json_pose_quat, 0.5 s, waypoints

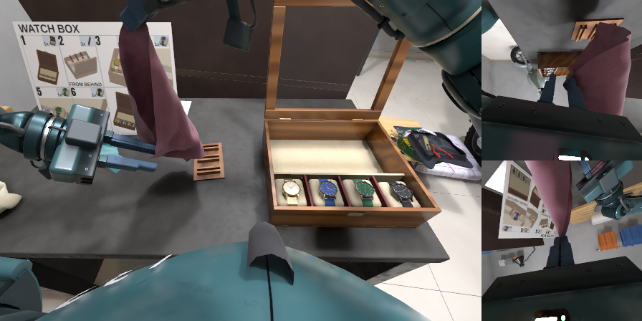R 407 177 351, 22 82 -53, -96 28 3, 2. L 332 192 159, 28 -79 -54, 95 14 29, 23. Base. Head 6 49. Camera 107 8 428, 66 7 -75, 10 -100 0
{"right": {"position": [0.407, 0.177, 0.351], "rotation": [0.378, -0.521, 0.704, 0.299], "gripper": 0.002}, "left": {"position": [0.332, 0.192, 0.159], "rotation": [0.433, 0.622, 0.620, -0.203], "gripper": 0.023}, "base": [0.000, 0.000, 0.000], "head": [0.100, 0.851]}

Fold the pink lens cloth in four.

{"right": {"rotation": [0.379, -0.522, 0.704, 0.299], "gripper": 0.000}, "left": {"position": [0.332, 0.192, 0.158]}, "head": [0.101, 0.851]}
